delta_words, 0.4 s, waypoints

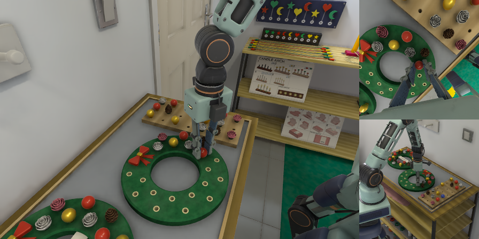R 67 409 422, 0 100 0, 87 0 49, 25. Base. Camera 471, 1 59 81, 100 -1 0

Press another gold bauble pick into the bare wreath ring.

R up 3 tipaway 0 open 10 B500500500
